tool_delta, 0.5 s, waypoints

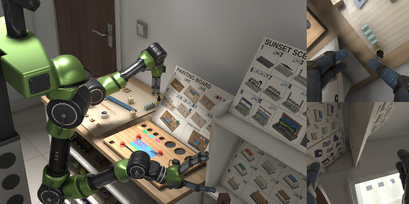R 196 912 1070, 96 -24 -10, -24 -97 2, 126, tips 0 -75 146, 12 74 147, -12 74 147. L 29 999 1799, -1 100 -7, 9 7 99, 36, tips 0 27 146, 12 -26 147, -12 -26 147. Base. Camera 1952, 1 51 86, 100 -1 0

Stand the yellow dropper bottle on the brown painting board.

R500500500500500500500t500500500i500500500m500500500 L488563536498498484500t500500500i500500500m500500500 B500500500
